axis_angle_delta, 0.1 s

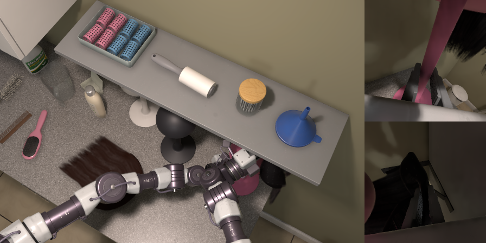R 753 -318 430, 87 -45 18, -11 17 98, 14. L 757 -280 160, 71 -66 -24, -68 -73 0, 22. Camera 242 -297 1473, 37 22 -90, 50 -87 -1

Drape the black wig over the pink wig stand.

right position: 1.7 2.0 -0.2; rotation: 0.69 0.68 0.25 2.0; gripper: 0.8
left position: 0.0 0.0 0.0; rotation: 0.60 0.80 -0.04 0.1; gripper: 1.2
